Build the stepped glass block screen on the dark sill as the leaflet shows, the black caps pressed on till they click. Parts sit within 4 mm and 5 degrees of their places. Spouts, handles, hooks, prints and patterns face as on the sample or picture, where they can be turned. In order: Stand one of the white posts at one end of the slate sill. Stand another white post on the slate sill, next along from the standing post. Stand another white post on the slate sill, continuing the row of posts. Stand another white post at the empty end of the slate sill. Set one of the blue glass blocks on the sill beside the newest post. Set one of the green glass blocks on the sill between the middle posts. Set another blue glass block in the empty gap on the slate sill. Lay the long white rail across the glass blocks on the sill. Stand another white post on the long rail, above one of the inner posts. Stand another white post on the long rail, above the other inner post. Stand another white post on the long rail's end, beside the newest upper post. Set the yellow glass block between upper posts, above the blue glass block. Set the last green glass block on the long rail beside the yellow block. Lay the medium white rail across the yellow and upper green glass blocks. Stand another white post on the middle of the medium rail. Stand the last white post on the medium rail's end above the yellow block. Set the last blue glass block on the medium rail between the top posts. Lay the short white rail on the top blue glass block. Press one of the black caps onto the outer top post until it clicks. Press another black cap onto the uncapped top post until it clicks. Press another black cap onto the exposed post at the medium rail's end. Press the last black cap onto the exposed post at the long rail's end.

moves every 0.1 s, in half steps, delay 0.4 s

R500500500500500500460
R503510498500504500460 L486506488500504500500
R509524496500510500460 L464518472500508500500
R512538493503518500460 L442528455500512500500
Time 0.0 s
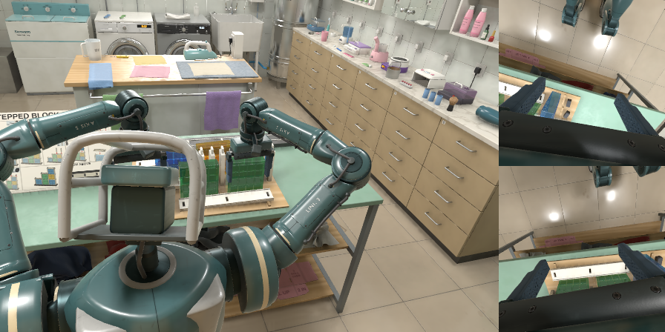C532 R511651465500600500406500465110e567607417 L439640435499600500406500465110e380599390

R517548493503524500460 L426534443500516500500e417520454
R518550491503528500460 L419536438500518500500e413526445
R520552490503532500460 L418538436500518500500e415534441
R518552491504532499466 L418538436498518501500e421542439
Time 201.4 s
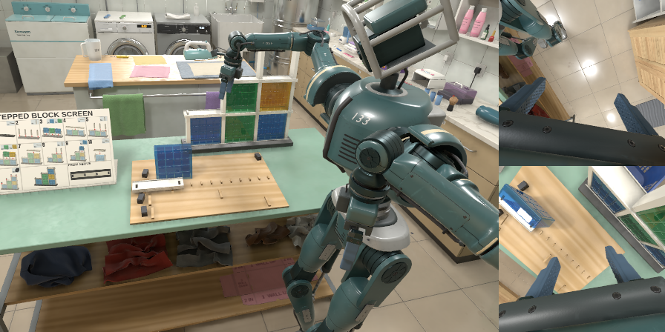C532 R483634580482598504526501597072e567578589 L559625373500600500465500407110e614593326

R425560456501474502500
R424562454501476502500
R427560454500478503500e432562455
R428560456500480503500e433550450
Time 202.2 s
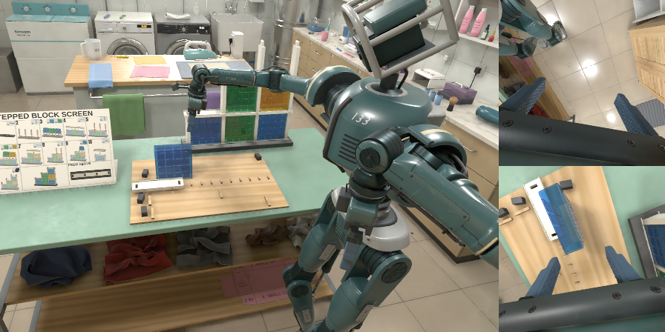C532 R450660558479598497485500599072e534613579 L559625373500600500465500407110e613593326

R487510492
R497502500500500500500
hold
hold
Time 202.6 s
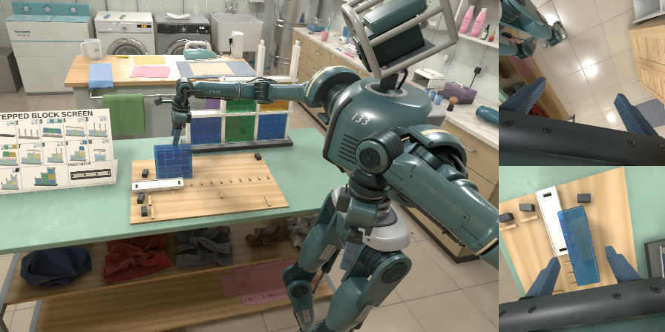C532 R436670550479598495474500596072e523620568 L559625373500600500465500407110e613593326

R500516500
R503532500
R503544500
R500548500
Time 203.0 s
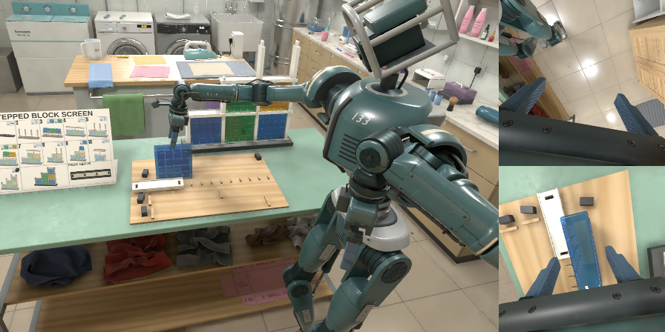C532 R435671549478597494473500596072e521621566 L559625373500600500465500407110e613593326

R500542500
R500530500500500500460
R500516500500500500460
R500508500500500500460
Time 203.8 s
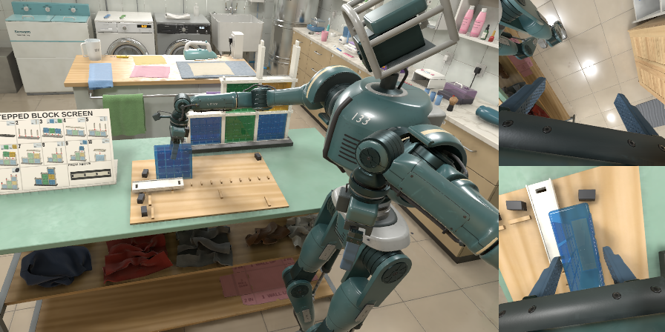C532 R435684549479598494472500596065e521625564 L559625373500600500465500407110e613593326

R500498500500500500490
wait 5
R500498497
hold
hold
R502478499
R503460500
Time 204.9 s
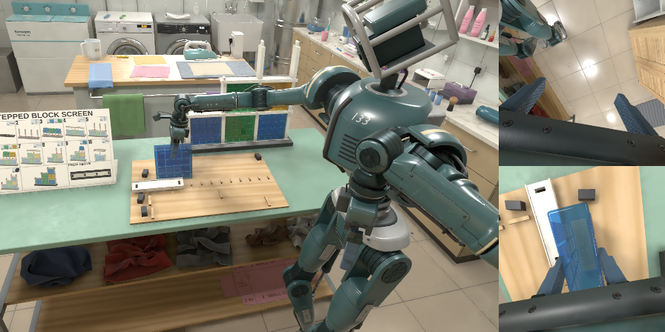C532 R435684549479597494473500596050e521626564 L559625373500600500465500407110e613593326

R506444505
R517434510
R538432522
R553428531
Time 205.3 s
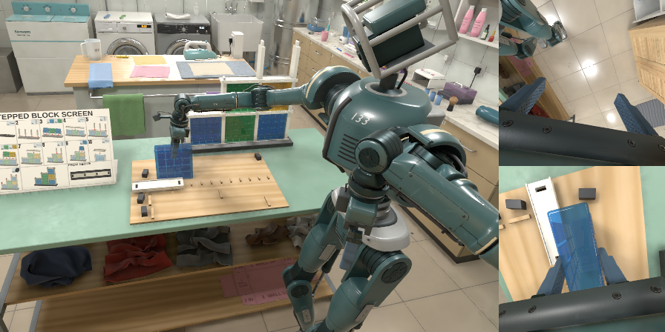C532 R435683549479598494472500596050e522625564 L559625373500600500465500407110e613593326

R566430539
R571426539
R575428542
R578426545
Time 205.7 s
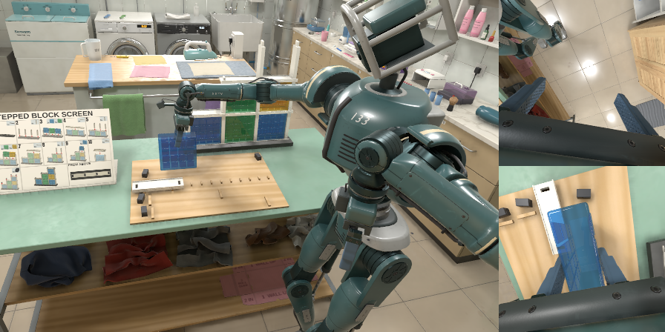C532 R439672551479598494473500596050e526620570 L559625373500600500465500407110e613593326

R578430545
R576432546
R577432548
R577432548
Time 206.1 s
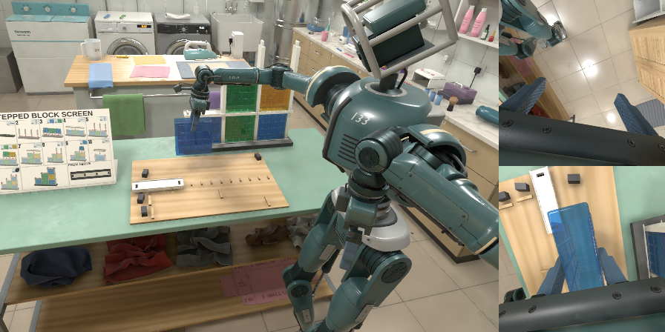C532 R457658562480598494473501596050e539609582 L559625373500600500465500407110e613593326

R580432548
R578434549
R578436552
R576438553
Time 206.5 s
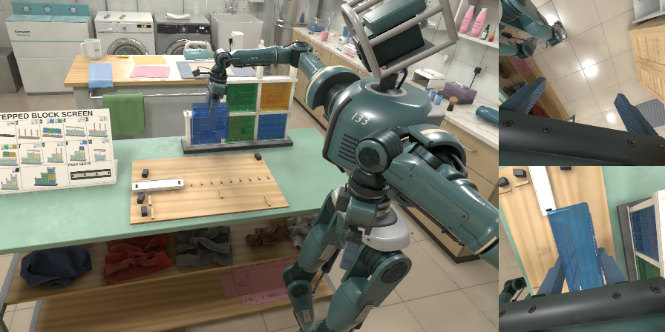C532 R473646572480598493473501596050e556588589 L559625373500600500465500407110e613593326

R576438553503498500500
R576440553
R577440555500500500500
R576442556
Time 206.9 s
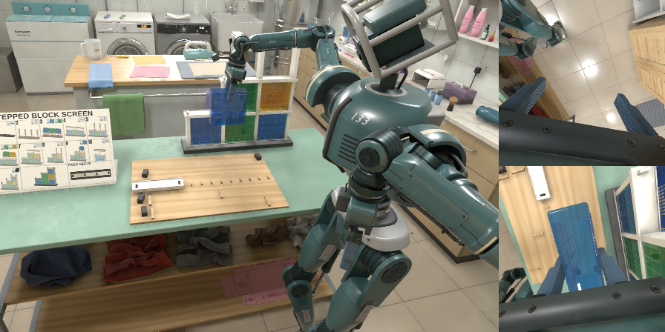C532 R490634583480598493473502596050e574571587 L559625373500600500465500407110e613593326

R577442558
R577444558
R576446556
R576446556
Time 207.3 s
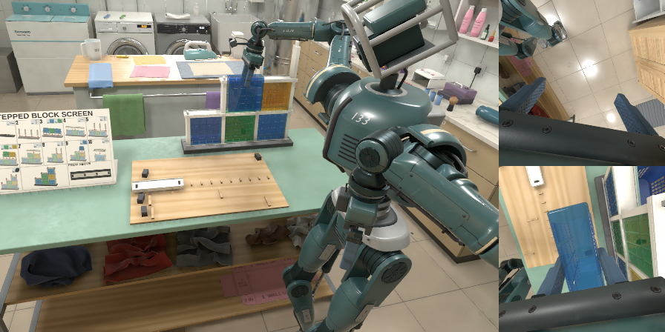C532 R504624593480598492472502596050e589566583 L559625373500600500465500407110e613593326

R576444556
R576444556
R573448556
R567452550500498500500
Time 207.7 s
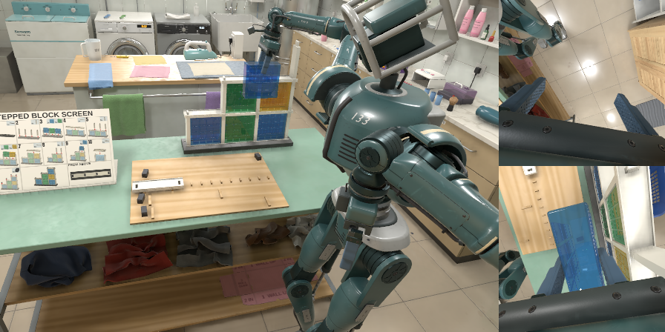C532 R522613608480598492473502596050e599564579 L559625373500600500465500407110e613593326

R553460538
R536468526
R518480511
hold
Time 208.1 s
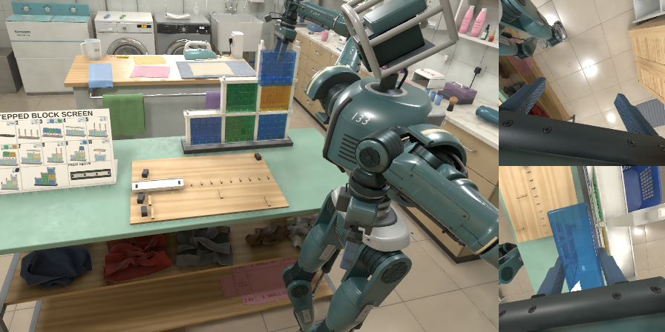C532 R538603621480598492472502596050e604563576 L559625373500600500465500407110e613593326

hold
hold
hold
hold
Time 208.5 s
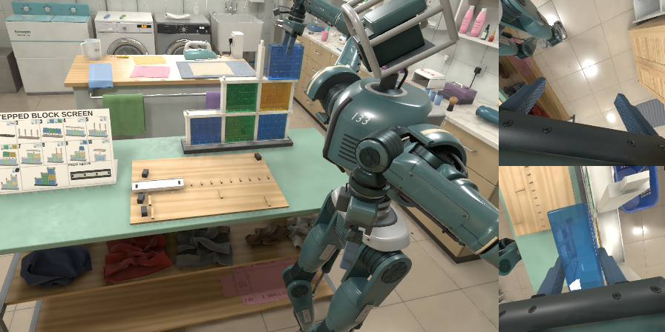C532 R545599626480598492472502596050e604563576 L559625373500600500465500407110e613593326

hold
R500492497
hold
R502492496
hold
R500498503
R498510514
R495514521
R495510524503500500500
R494502519
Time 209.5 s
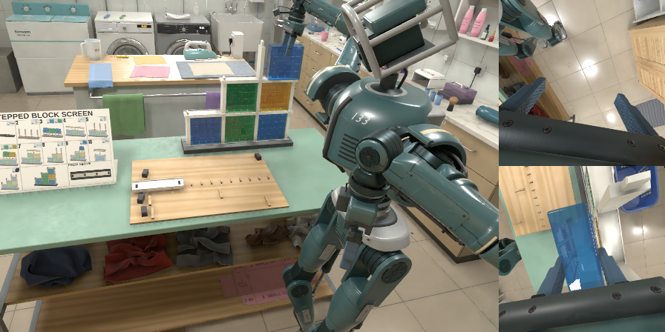C532 R544599626480598492472502596050e604563576 L559625373500600500465500407110e613593326

R496494515
R497492512
R498492511
R499492508
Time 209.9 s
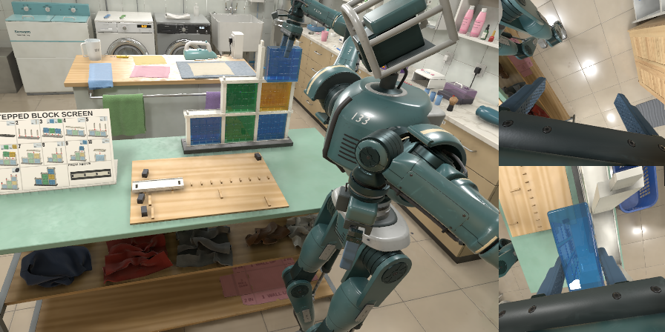C532 R543603630480598493472502596050e602565578 L559625373500600500464500407110e613593326

hold
hold
hold
hold
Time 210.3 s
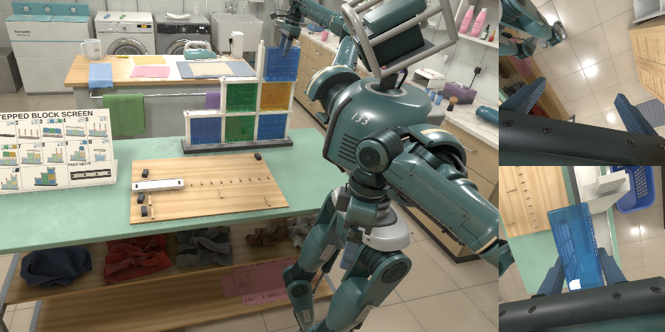C532 R542603633480598493472501596050e598565580 L559625373500600500465500407110e613593326

hold
R503490498
hold
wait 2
R499492508
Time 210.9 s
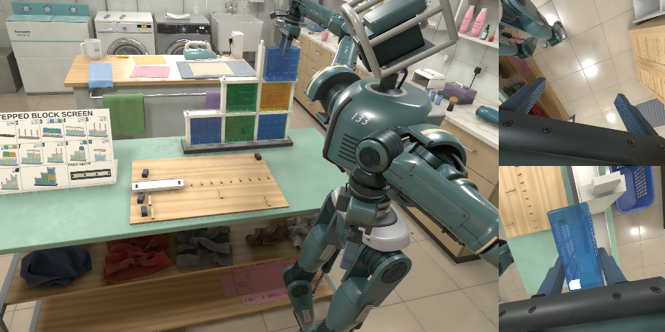C532 R542603634480598493472501596050e598565580 L559625373500600500465500407110e613593326

R494492519
R493492528
R493492530
R493492528
R494492522
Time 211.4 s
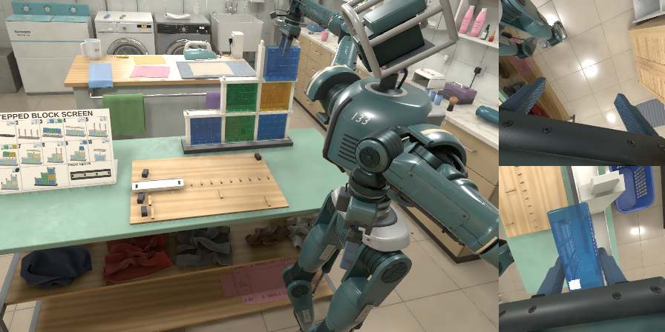C532 R542603635480598493472501596050e597565580 L559625373500600500465500407110e613593326

R498492514
R499492506
R500496500
R500500497
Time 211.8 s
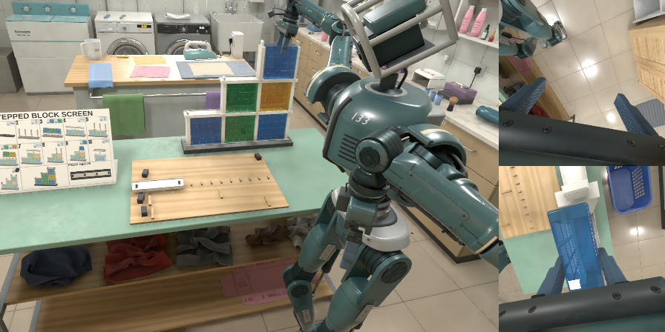C532 R540603642480598493472501596050e589566583 L559625373500600500464500407110e613593326

R503502498
R503502498
hold
hold
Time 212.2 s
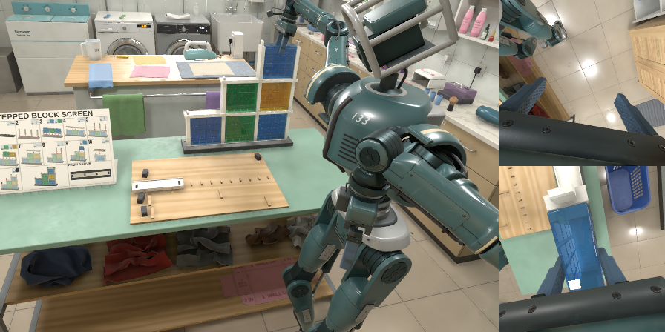C532 R539603644480598493472501596050e585567584 L559625373500600500465500407110e613593326

hold
R502492499
hold
hold
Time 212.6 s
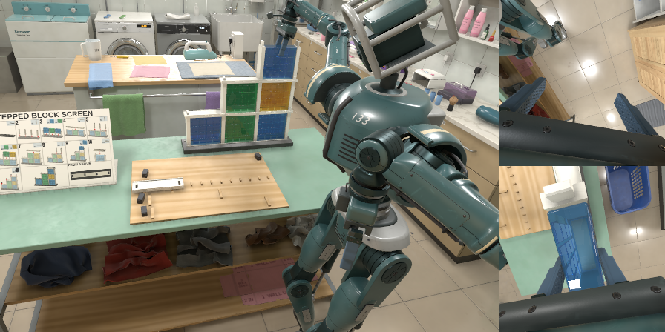C532 R539605644480598493472501596050e586568584 L559625373500600500465500407110e613593326

hold
R500498497500500500522
R500500497
R500502497
hold
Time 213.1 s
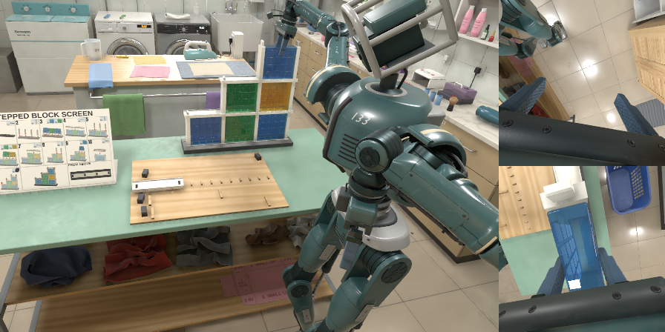C532 R539605645480598493472501596050e586568584 L559625373500600500465500407110e613593326

hold
hold
hold
R500484500
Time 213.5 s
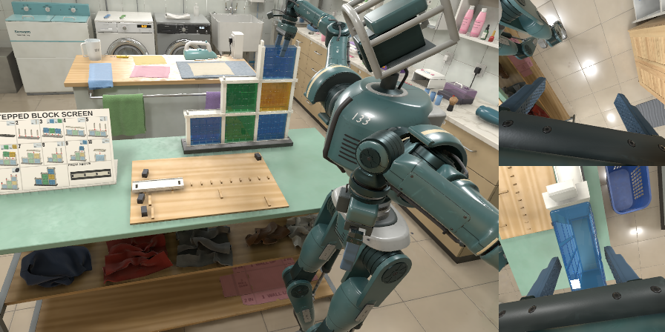C532 R539605644480598493472501596072e586568584 L559625373500600500465500407110e613593326

R500462500
R499442498
R499432498
R498440494
R495458486
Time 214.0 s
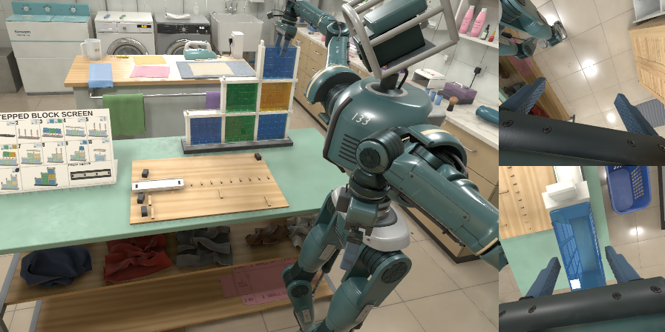C532 R539604644480598493472501596072e586567584 L559625373500600500465500407110e613593326

R493472470
R488484454500500503500
R484498435
R478510417500500503496
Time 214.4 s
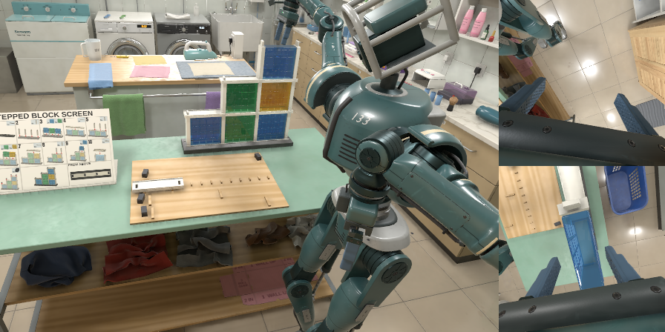C532 R539591644480598493472501596072e578562583 L559625373500600500465500407110e613593326

R476522403498500504500
R475532399
R474540400498502504500
R472544404496502505500e549540499
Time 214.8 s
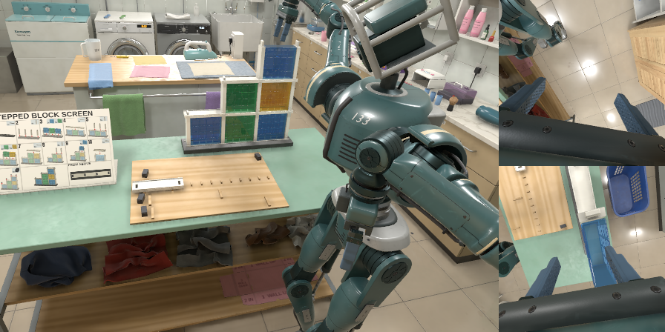C532 R537587634479598493472501596072e588559579 L559625373500600500465500407110e613593326

R470546408e533562515
R463550413498500504500e517566523
R457552418498500504500e504552519
R452554421498500504500
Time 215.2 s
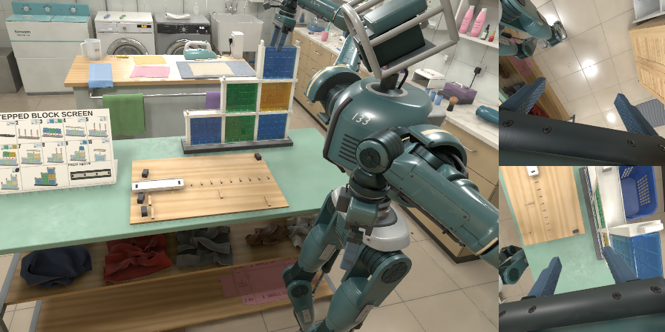C532 R532594613477597493473501596068e603560574 L559625373500600500465500407110e613593326

R447558427498500504500
R445562431496500505500
R441564437498500507500
R439564441499500506500
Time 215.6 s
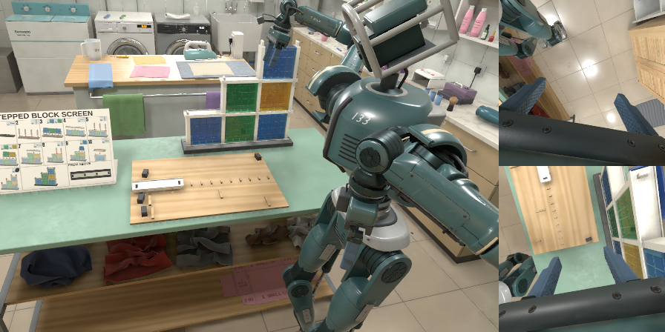C532 R524604593474596492473501596068e608572578 L559625373500600500464500407110e613593326

R437564445499500506500
R432566448
R432566451498500504500
R431568454499500506500
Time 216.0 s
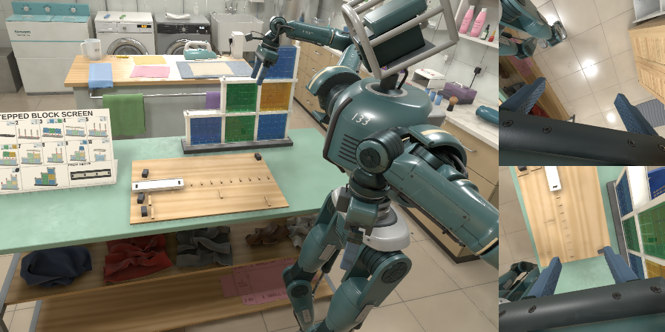C532 R513617577470595491473501596068e603574581 L559625373500600500465500407110e613593326

R429568458499500506500
R428568459499500506500
R426568463499500506500
R424570464499500506500
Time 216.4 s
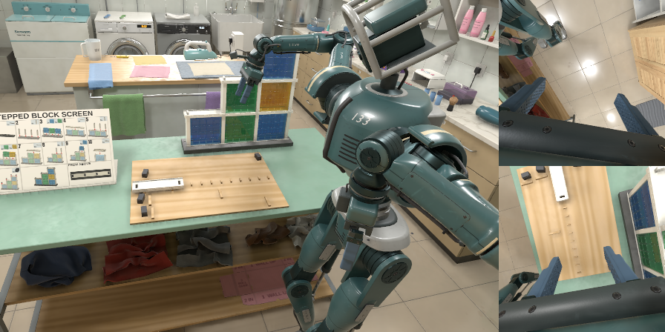C532 R499631565468594490473501596068e590575586 L559625373500600500465500407110e613593326

R425570466499500506500
R425570468499502506500
R423568470499502506500
R425568468499500506500
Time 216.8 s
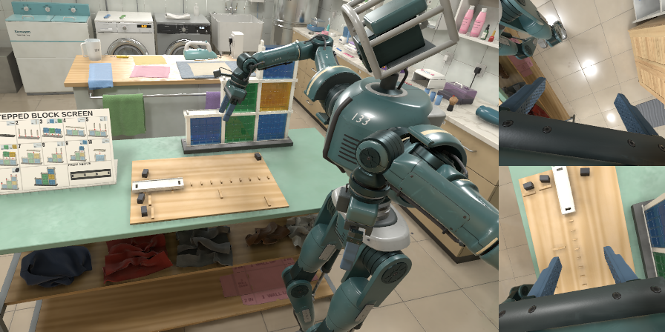C532 R485644556465593489473501596068e572582590 L559625373500600500465500407110e613593326

R425568468499500506500
R424570471501500504500
R424570471501502504500
R423568470501502504500
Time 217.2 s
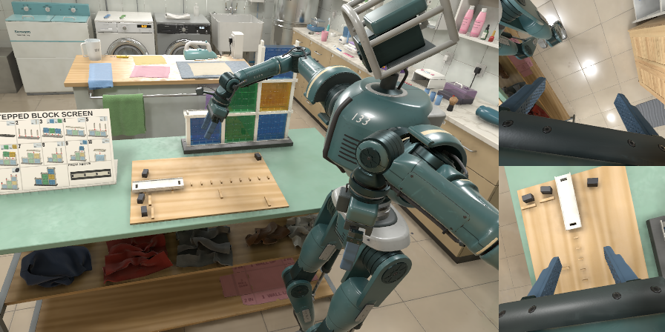C532 R467661547461591488473501596068e553594589 L559625373500600500465500407110e613593326

R423570470501500504500e435556449
R421568471501500504500
R424566471
R430564472501500504500
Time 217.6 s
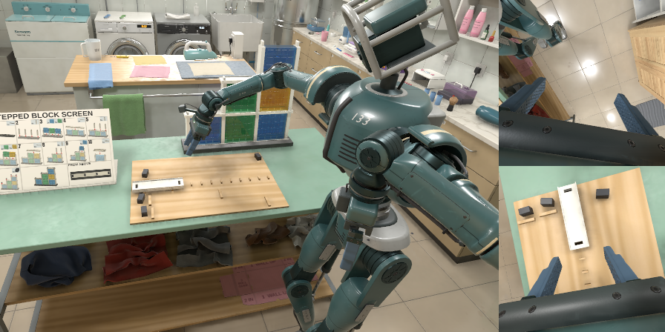C532 R450676539458590487473501596068e538609582 L559625373500600500465500407110e613593326

R440552479
R456538488
R474520495
hold
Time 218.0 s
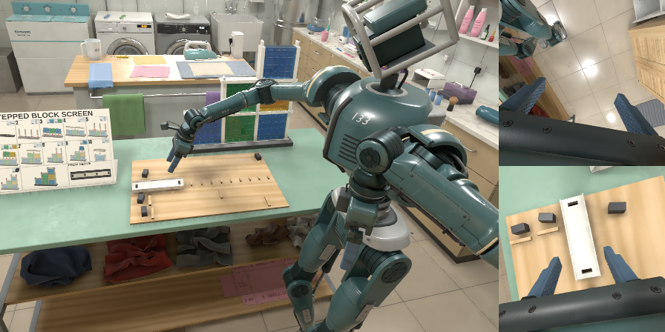C532 R434690531456589487473500596068e525622569 L559625373500600500465500407110e614593326

hold
hold
hold
hold
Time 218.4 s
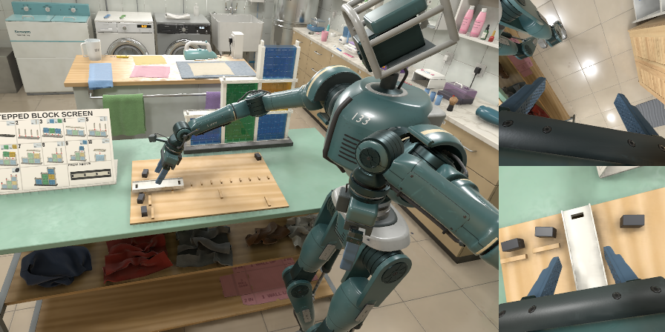C532 R423699527454588487472500596068e517628558 L559625373500600500465500407110e614593326

R501502502
R500504503
hold
R498500501
hold
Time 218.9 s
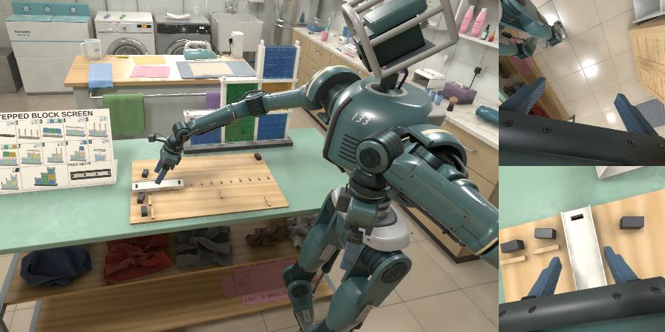C532 R423699527454588487473499596068e517628557 L559625373500600500465500407110e614593326

hold
R500522500498500501500
R500544500
R500550500
R500540500500500500460
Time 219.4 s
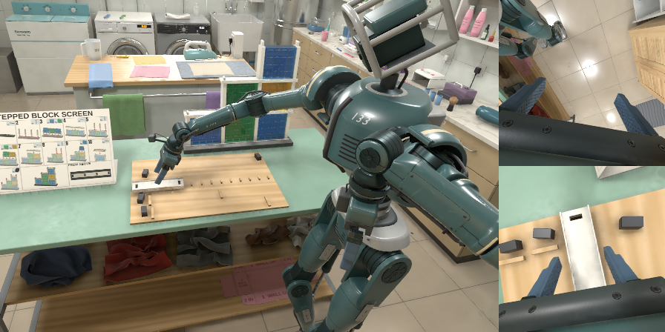C532 R423699528454588487473499596068e517628557 L559625373500600500465500407110e613593326

R500524500500500500460
R500510500500500500460
R499502498500500500460
R500504500500500500490
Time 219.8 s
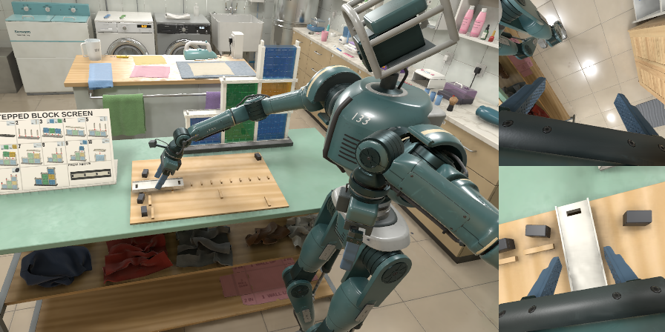C532 R423706528453587487473500596068e517632554 L559625373500600500465500407110e614593326

R500504500500500500490
R500504500500500500490
hold
hold
R500484500
